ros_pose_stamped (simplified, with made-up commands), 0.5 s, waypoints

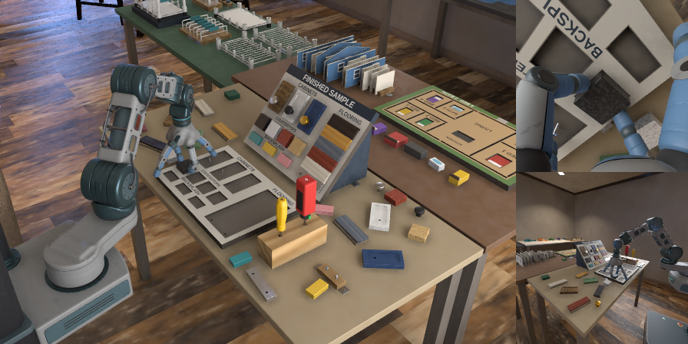R 596 237 38, -1 0 -100, 18 98 0, 47, tips 0 -33 157, 107 0 151, 0 34 157, -107 0 151. Base. Camera -344 -1077 1137, 57 59 -58, 71 -70 -1
pose: {position: {x: 0.5960, y: 0.2374, z: 0.0376}, orientation: {x: -0.091, y: -0.996, z: 0.002, w: 0.004}}
gripper: {position: 0.0474}
thumb: {thumb_x: 0.0000, thumb_y: -0.0326, thumb_z: 0.1575}
index: {index_x: 0.1069, index_y: 0.0000, index_z: 0.1508}
middle: {middle_x: 0.0000, middle_y: 0.0338, middle_z: 0.1572}
ring: {ring_x: -0.1069, ring_y: 0.0000, ring_z: 0.1508}
base: {forward: 0.0000, left: 0.0000, turn_left: 0.000}

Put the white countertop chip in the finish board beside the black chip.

pose: {position: {x: 0.5960, y: 0.2375, z: 0.0453}, orientation: {x: -0.092, y: -0.996, z: 0.003, w: 0.005}}
gripper: {position: 0.0525}
thumb: {thumb_x: 0.0000, thumb_y: -0.0352, thumb_z: 0.1573}
index: {index_x: 0.1079, index_y: 0.0000, index_z: 0.1503}
middle: {middle_x: 0.0000, middle_y: 0.0363, middle_z: 0.1570}
ring: {ring_x: -0.1079, ring_y: 0.0000, ring_z: 0.1503}
